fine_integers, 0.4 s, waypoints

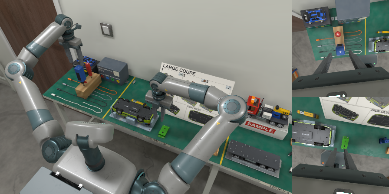R 479 -68 933, 0 1 -100, 1 -100 -1, 30. L 568 514 1064, 0 0 -100, 2 -100 0, 70. Base. Camera -214 -372 1880, 61 33 -72, 44 -90 -4
47934,-6758,93336,-31355,-85,-71,3007,56839,51385,106389,31412,333,-74,7023,0,0,0

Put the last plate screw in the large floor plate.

47547,-9427,86180,-31409,-75,47,3007,56900,51450,106312,31416,334,-71,7023,-1,-6,-1
